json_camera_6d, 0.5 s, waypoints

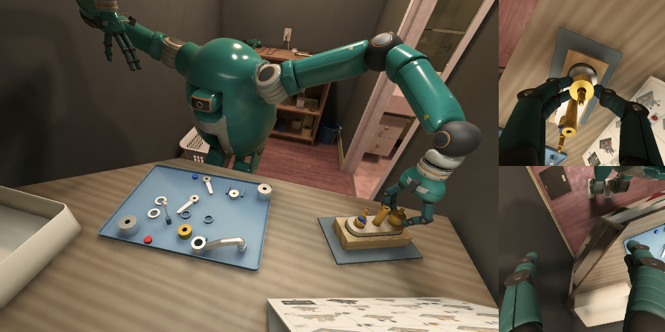R -447 -366 780, -7 78 62, 83 39 -40, 126, tips 0 -75 146, 12 74 147, -12 74 147. L 395 129 589, -6 78 62, 40 59 -70, 28, tips 0 24 145, 12 -21 146, -12 -21 146. Base. Camera 545, 7 -78 -63
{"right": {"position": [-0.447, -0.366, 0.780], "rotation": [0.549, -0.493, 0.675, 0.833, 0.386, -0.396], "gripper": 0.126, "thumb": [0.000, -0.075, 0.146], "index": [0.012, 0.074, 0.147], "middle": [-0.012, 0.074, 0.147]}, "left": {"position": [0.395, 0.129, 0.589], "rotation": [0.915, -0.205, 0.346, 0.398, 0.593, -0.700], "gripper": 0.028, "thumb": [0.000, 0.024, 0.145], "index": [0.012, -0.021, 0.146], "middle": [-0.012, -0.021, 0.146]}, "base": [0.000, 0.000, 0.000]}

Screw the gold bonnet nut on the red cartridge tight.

{"right": {"position": [-0.447, -0.366, 0.780], "rotation": [0.549, -0.493, 0.675, 0.833, 0.386, -0.396], "gripper": 0.126, "thumb": [0.000, -0.075, 0.146], "index": [0.012, 0.074, 0.147], "middle": [-0.012, 0.074, 0.147]}, "left": {"position": [0.394, 0.129, 0.590], "rotation": [0.761, 0.439, -0.478, -0.646, 0.447, -0.619], "gripper": 0.012, "thumb": [0.000, 0.016, 0.143], "index": [0.012, -0.014, 0.144], "middle": [-0.012, -0.015, 0.144]}, "base": [0.000, 0.000, 0.000]}
